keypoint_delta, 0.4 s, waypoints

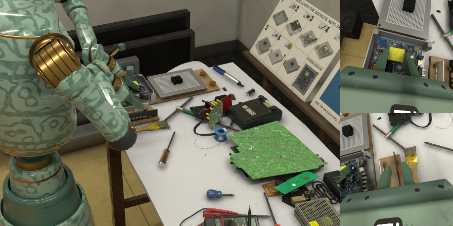R -111 1075 1645, 64 73 25, 36 1 -93, 26. L -147 1107 1836, 63 73 26, 37 0 -93, 37. Base. Camera 1159, 0 56 83, 100 0 0

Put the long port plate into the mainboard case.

R501538504502498496499498508 L501511501485501532513501464 B500500500
